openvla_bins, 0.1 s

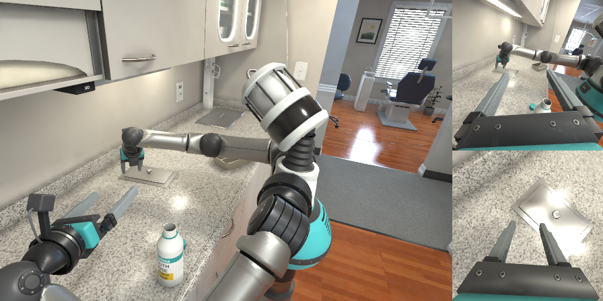R -384 77 1062, -30 54 79, 89 -14 43, 50. L -232 92 535, 12 -36 92, 97 -16 -19, 80. Camera 635, 7 -90 -44

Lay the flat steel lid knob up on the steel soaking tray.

131 127 131 128 128 128 159 128 128 128 128 128 128 255
